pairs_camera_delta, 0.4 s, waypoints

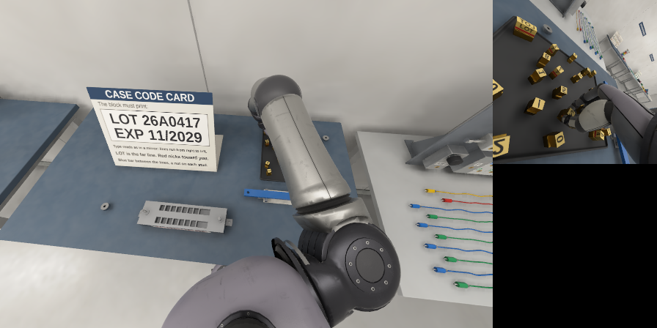R 124 -77 756, -1 51 86, 80 52 -30, 3, tips 13 27 105, 13 49 106, 5 37 61, -8 34 55. Base. Head -25 59. Camera 644, 0 -51 -86

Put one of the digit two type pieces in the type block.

position x=-11 y=-10 z=-37 rotation rx=+0.1 ry=-2.4 rz=-4.0 grip=-3 thumb thumb_x=+1 thumb_y=+9 thumb_z=-3 index index_x=+1 index_y=-8 index_z=-2 middle middle_x=+0 middle_y=+0 middle_z=-4 ring ring_x=+0 ring_y=+0 ring_z=-4 | base forward=+0 left=+0 turn_left=+0.0
